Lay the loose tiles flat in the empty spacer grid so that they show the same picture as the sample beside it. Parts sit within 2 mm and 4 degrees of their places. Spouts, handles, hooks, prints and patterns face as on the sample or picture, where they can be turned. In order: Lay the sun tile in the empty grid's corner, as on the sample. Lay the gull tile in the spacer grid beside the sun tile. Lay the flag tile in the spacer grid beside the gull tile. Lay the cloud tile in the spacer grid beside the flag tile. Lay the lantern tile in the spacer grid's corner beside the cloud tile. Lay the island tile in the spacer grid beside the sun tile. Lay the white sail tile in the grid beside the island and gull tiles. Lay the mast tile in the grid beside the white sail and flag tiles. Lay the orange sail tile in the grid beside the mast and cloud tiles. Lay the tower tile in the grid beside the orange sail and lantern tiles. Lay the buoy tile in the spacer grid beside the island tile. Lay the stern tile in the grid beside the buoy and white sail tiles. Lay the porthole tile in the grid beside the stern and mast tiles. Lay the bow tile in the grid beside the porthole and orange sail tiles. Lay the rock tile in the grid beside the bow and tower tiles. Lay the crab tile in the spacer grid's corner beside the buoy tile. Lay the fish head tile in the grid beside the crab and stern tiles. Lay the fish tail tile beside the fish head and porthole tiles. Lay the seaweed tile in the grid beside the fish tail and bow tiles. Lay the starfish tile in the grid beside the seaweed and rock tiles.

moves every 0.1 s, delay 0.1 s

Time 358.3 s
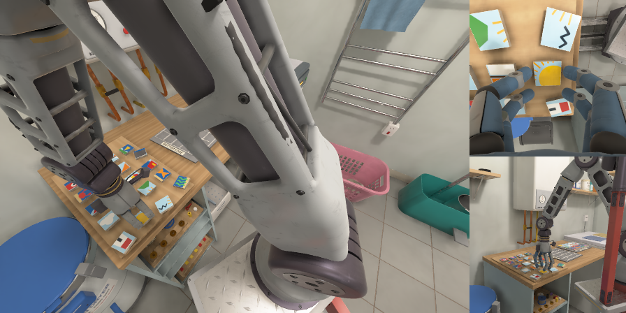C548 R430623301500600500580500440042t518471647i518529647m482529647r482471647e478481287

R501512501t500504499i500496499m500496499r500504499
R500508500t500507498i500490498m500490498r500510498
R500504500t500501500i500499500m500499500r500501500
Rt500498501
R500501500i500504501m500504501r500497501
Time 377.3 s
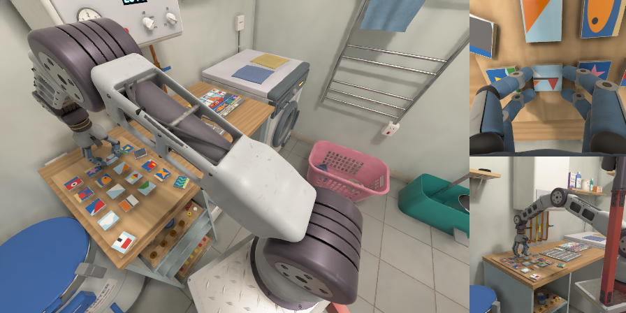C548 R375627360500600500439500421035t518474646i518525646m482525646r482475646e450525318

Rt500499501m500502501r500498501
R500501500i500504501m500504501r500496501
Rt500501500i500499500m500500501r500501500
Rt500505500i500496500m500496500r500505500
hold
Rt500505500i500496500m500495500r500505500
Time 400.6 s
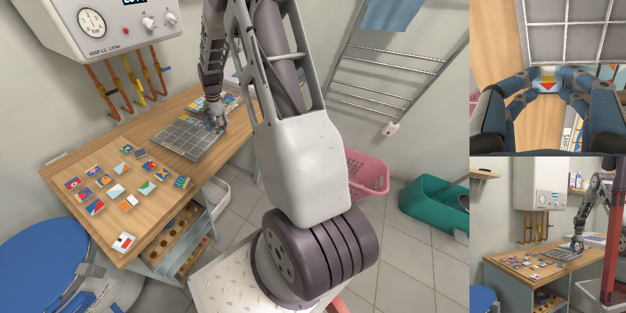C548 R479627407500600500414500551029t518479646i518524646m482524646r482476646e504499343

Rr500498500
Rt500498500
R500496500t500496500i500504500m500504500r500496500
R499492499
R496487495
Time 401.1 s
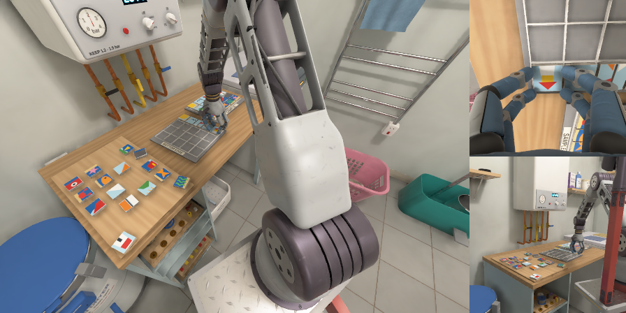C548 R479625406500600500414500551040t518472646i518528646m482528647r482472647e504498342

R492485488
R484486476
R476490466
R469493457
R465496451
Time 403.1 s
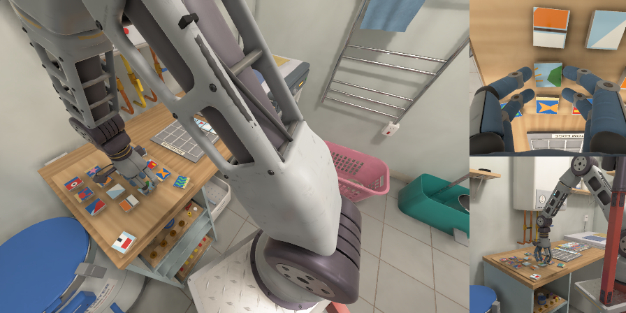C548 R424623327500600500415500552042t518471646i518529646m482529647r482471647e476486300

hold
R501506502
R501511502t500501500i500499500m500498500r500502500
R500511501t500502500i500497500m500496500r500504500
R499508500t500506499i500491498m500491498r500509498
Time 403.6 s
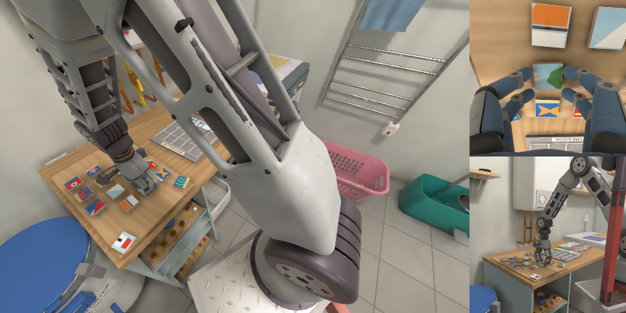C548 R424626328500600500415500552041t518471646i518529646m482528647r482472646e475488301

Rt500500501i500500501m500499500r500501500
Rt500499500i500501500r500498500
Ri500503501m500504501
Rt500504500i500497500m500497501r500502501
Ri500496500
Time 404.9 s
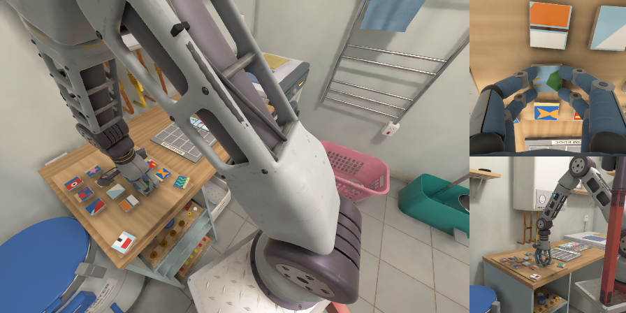C548 R424627328500600500415500552028t518479646i518523647m482523647r482476647e474489302

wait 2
R501497500
R501492501500499500500
R503486506500496500500
R508483514500493500500
R515484528500487500500
R520489540500480499500
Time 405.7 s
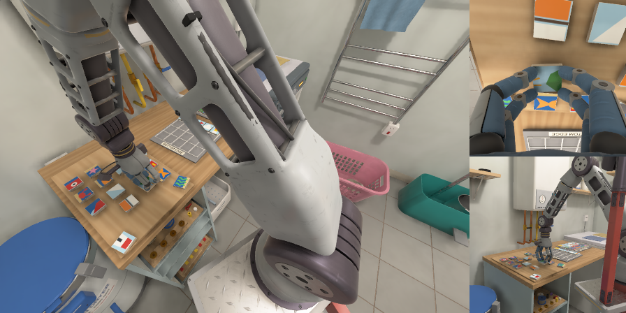C548 R427621332500600500411500545028t518479646i518523647m482523647r482476647e480485303

R522494551500475499500
R521498557500472500500
R518502560500471500500
R514504560500470500500
R509505560500470499500
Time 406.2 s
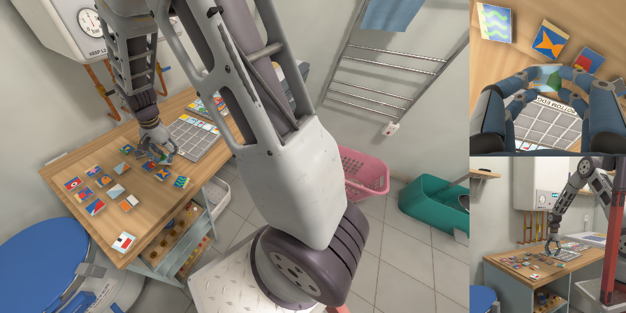C548 R436619358500600500400500503028t518479646i518523647m482523647r482476647e484488315

R504505560501470499500
R499505561501470500500
R495504561500470500500
R490505561500470500500
R486504560501471500500
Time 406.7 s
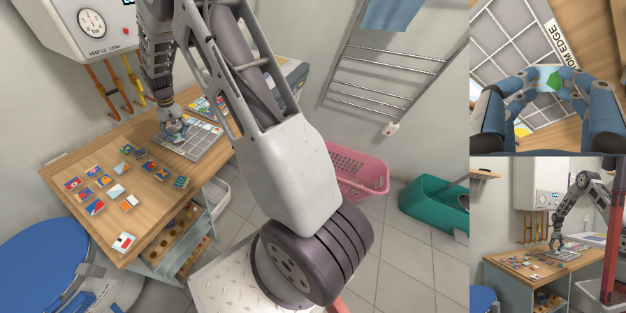C548 R437622395500600499417500444028t518479646i518523647m482523647r482476647e483506337

R484504555501474500500
R484503547501477500500
R487502533501484500500
R491500520501490500500
R495500510
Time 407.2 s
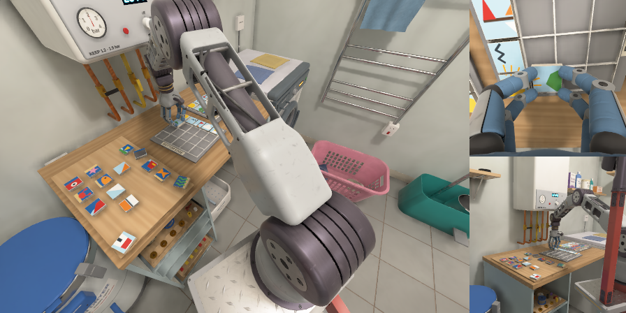C548 R429623419501600500447500415028t518479646i518523647m482523647r482476647e479525349

hold
hold
hold
hold
R500503500
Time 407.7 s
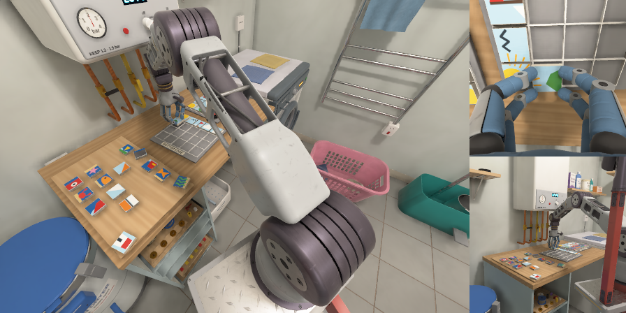C548 R428624421500600500449500414028t518479646i518523647m482523647r482476647e478526349

R499506500500501501500
R499508500
R500507500
hold
hold
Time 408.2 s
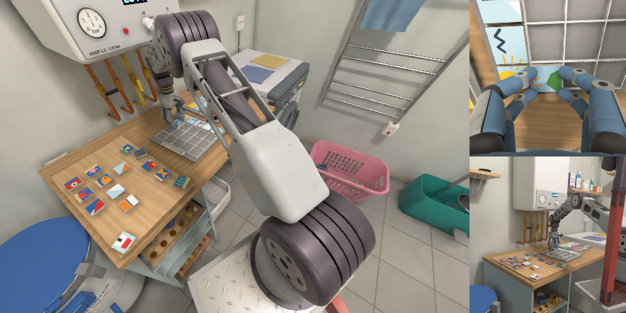C548 R428627421500600500448500415028t518479646i518523647m482523647r482476647e478527350

Ri500483494m500482494r500518494
R500501499t500507498i500487496m500487496r500514496
Rt500501499i500496498m500496498r500505498
Rt500497500i500502500m500502500r500499500
Rt500496500i500503500m500503500
Rt500496501r500499500
R500500500m500503500r500498499
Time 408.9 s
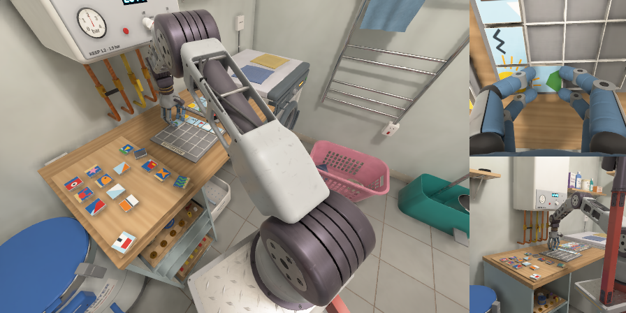C548 R428627421499600500448500415034t518475646i518525646m482525647r482475647e478527350

R500497500t500496500i500504500m500505500r500495500
R500493499t500496500m500504500r500495500
R502491493r500497500
R505493484r500499500
R509494470
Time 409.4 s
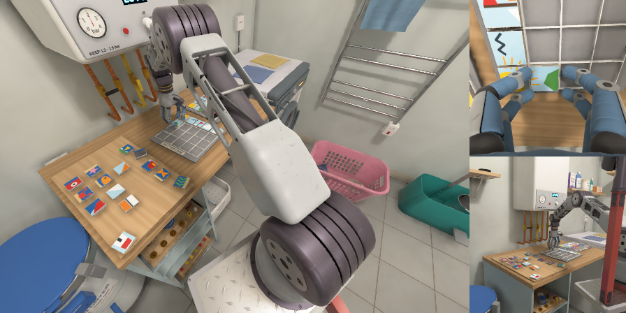C548 R429624417500600500448500415042t518471647i518529646m482529647r482471646e479522347

R512494456500501500500
R512494444
R509496439500501499500
R504496438499501499500
R499497439499501500500
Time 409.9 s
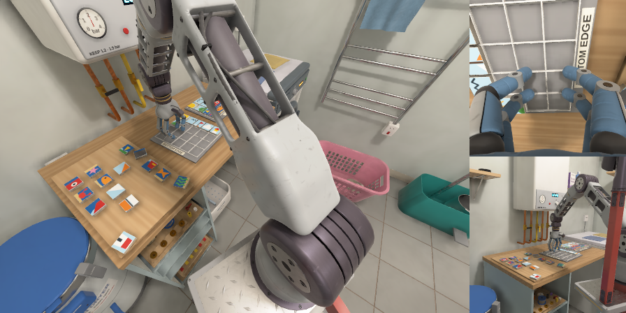C548 R434621391500600501446501416042t518471647i518529646m482529647r482471646e482504335

R494497441499501500500
R489497443499501500500
R482496445500501500500
R477496446500502500500
R472497448
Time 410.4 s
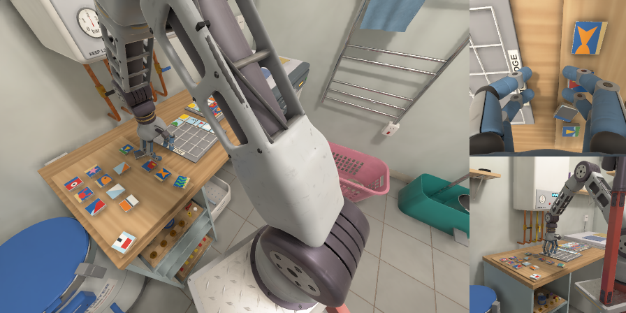C548 R427619357500600501444501417042t518471647i518529646m482529647r482471646e480490314

R467499450499501500500
R461501452499501500500
R457503455499501500500
R457506460
R460508467500501501500
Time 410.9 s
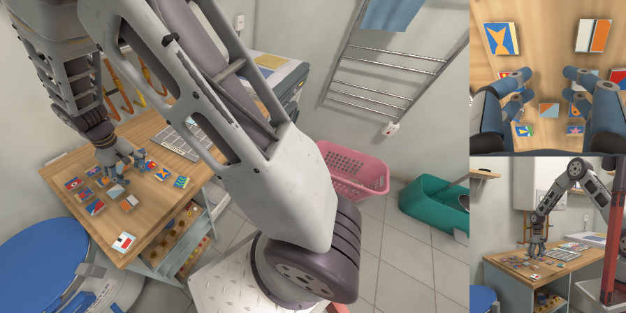C548 R407620331500600500443501418042t518471647i518529646m482529647r482471646e468493302

R470508477
R481505486
R491503494
hold
hold
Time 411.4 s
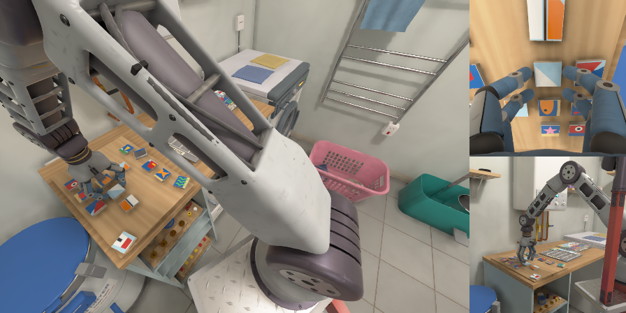C548 R397623324500600500442500419042t518471647i518529646m482529647r482471646e462497298

hold
R500506500
R500511500500501500500t500502500i500499500m500498500r500501500
R500511500i500497500m500497500r500503500
R500508500t500506498i500491498m500491498r500509498
Rt500501500i500500501m500499500r500500501
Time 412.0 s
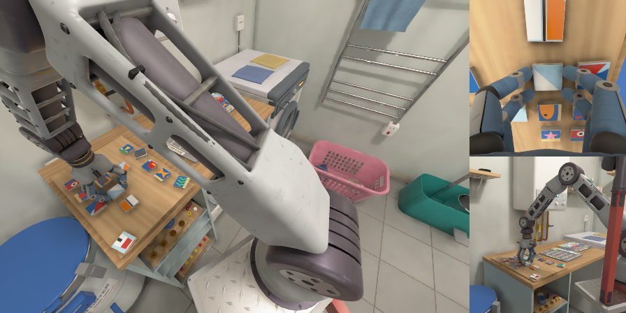C548 R397627324500600500441500419039t518473647i518527646m482527647r482472646e460499299

Ri500501500r500499500
R500501500t500499501i500500501m500500501r500498501
Rt500504500i500495500m500496500
Ri500501500
Rt500505500i500501500m500495500
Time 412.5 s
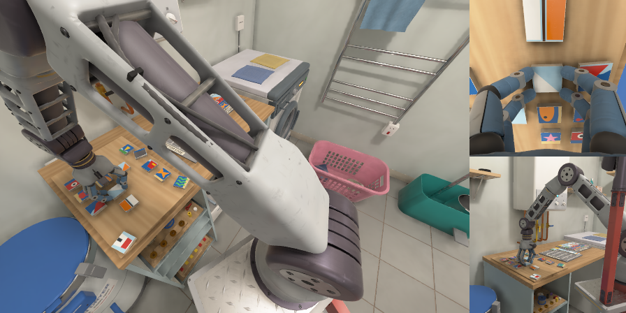C548 R397627324500600500441500419034t518475646i518525647m482525647r482473647e460499299

Rt500504500m500495500
Rt500504500
Rt500501500i500499500m500499500r500501500
Rt500504498i500492498m500493498r500508498
Rt500509497i500486496m500486495r500514496
Rt500512496i500484495m500482494r500517495
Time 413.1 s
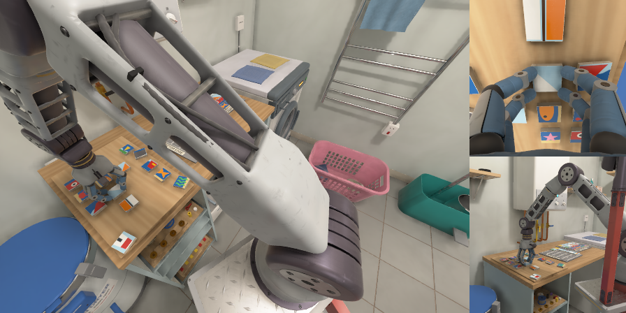C548 R397627324499600500441500419029t518478646i518523646m482523647r482475646e460499299

Rr500516495
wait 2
R500496500
R501491501
R502484505500505500500
R505481511500511500500
R510482521500520500500
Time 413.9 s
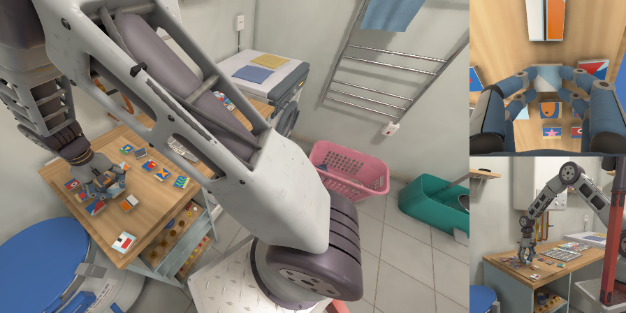C548 R398622326500600500437500422029t518479646i518523646m482523647r482475646e464496299

R515487531500530500500
R519492539500538500500
R522495543500542500500
R523497545500544500500
R522499545500544500500
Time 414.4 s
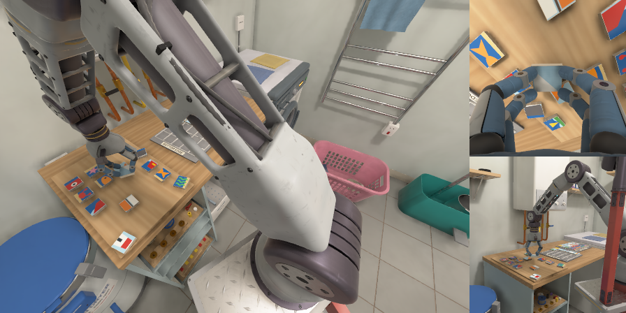C548 R407617345500600500403500476029t518479646i518523646m482523647r482475646e471494309

R522500546500544500500
R522500546500545500500
R523500545501545500500
R522500545501545500500
R522500545500545500500
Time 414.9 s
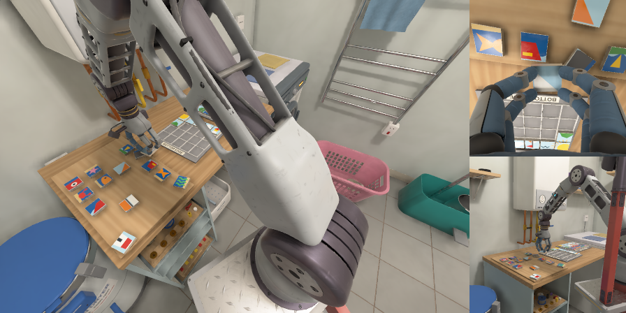C548 R419617370500600500418500557029t518479646i518523646m482523647r482475646e476497322

R522501545500544500500
R522501545501544500500
R522502545501545500500
R523503545501545500500
R523505545501544500500
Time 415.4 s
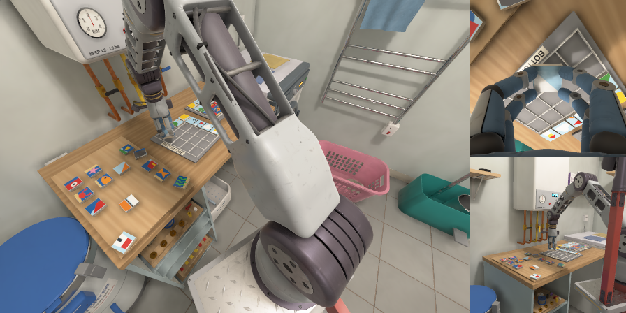C548 R431617395500600500488500599029t518479646i518523646m482523647r482475646e482504335

R520508541501540500500
R517510534500534500500
R512509524500524500500
R507507515501514500500
R503503507501507500500
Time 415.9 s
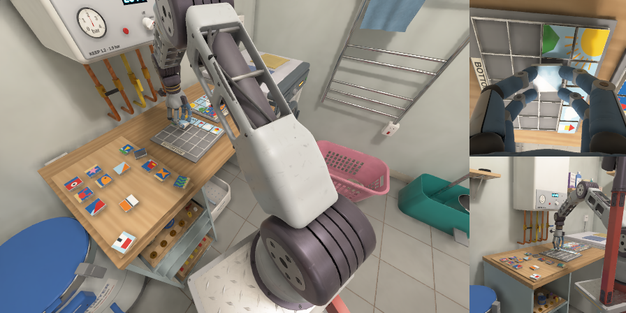C548 R440622413500600499548500588029t518479646i518523646m482523647r482475646e485513345

hold
hold
hold
hold
R499506500
R500511500
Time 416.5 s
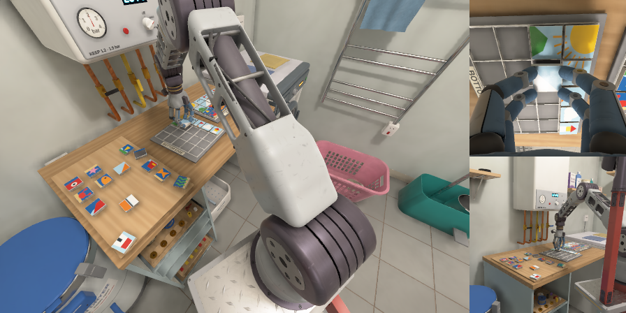C548 R440622414500600500551500586029t518479646i518523646m482523647r482475646e485514346

R500511499
R500507499
R500504500
hold
hold
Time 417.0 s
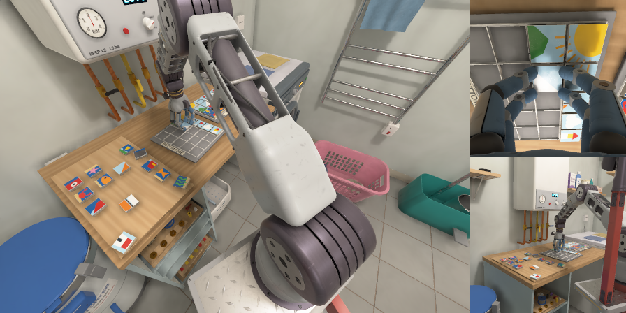C548 R440627414500600500551500586029t518479646i518523646m482523647r482476646e484515346

R500501500t500511496m500483494
Rt500507498i500489497m500487496r500512497
Rt500501499i500496499m500496498r500505499
Rt500496500i500502500m500502499r500499500
Rm500503500
Rt500495501i500503501
R500500500t500496501m500503501r500498501
R500496500t500494500i500504500m500505500r500494500
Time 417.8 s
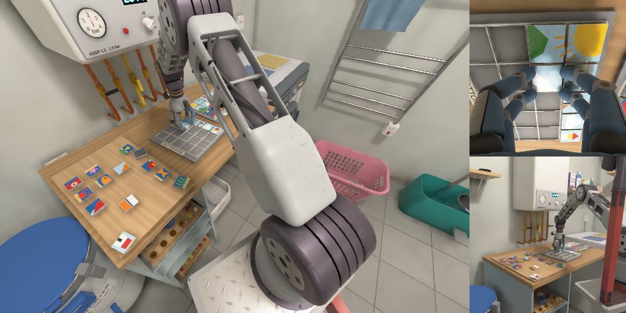C548 R440627414500600500551500586034t518475646i518525646m482525646r482475646e484515346

R499492499i500505500m500504500r500495500
R498487494500497500500t500498500r500497500
R496485487500494500500i500502500
R493486474500489500500
R490490461500485500500
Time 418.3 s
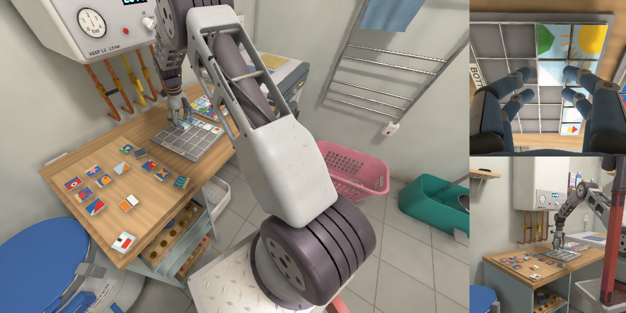C548 R439621410500600500545500589043t518470647i518529647m482529647r482470647e484509341

R486492451500481500500
R485495446499478500500
R485498443499476500500
R485500443500476500500
R484500443500477500500
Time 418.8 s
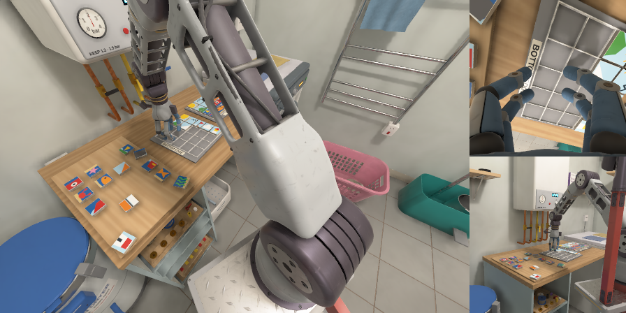C548 R433618385500600500512500599043t518471647i518529647m482529647r482470647e482498329

R484500443499477500500
R484500442499477499500
R484500442499477500500
R485500443499477500500
R485501443500477500500
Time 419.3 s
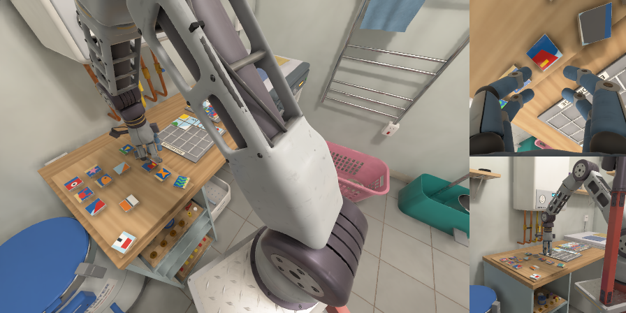C548 R424618353500600500468500595043t518471647i518529647m482529647r482470647e478490312

R484503443500476500500
R484505444499477500500
R486507449499480500500
R488507456499482500500
R492507469499487500500
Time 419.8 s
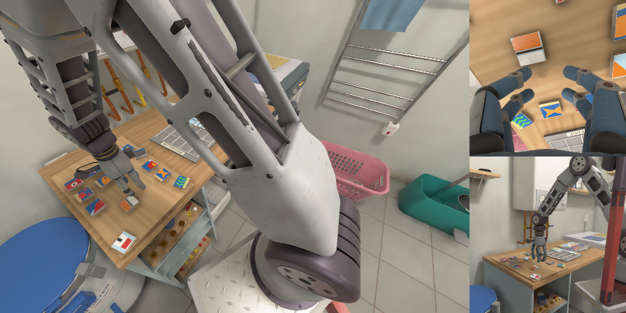C548 R416621320500600501429500571043t518471647i518529647m482529647r482470647e472487295

R495506482499493500500
R498503492500497500500
R499501497500499500500
hold
hold
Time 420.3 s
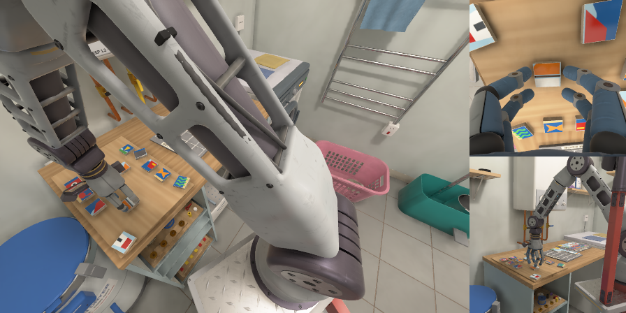C548 R414623313500600500422500563043t518471647i518529647m482529647r482470647e471488293

R501506501500499500500
R502511501500497500500t500502500i500498500m500498500r500502500
R501511501t500503499i500496499m500496499r500504499
R500508501t500507498i500491498m500490498r500509498
R500505500t500501500i500499500m500499500r500501500
